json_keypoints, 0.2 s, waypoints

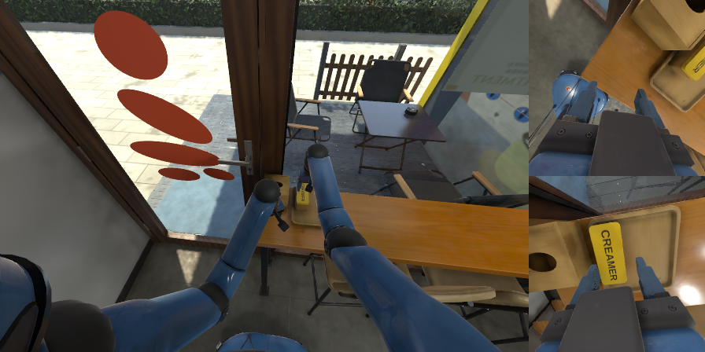R 695 -106 1052, 13 0 -99, 3 -100 0, 62. L 522 42 1065, 23 -2 -97, 46 -88 13, 64. Base. Camera 109 11 1741, 68 8 -73, 12 -99 0
{"right": {"points": [679.4, -106.3, 1170.4, 694.2, -64.9, 1051.5, 696.7, -146.9, 1051.6]}, "left": {"points": [494.9, 44.2, 1182.3, 541.6, 4.5, 1070.8, 502.6, 78.6, 1060.0]}, "base": [0.0, 0.0, 0.000]}

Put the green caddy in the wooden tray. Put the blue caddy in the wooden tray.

{"right": {"points": [665.7, -142.7, 1189.1, 672.7, -101.0, 1069.5, 681.5, -182.6, 1069.7]}, "left": {"points": [546.3, 20.5, 1185.6, 586.2, -18.1, 1071.2, 553.0, 59.2, 1064.6]}}
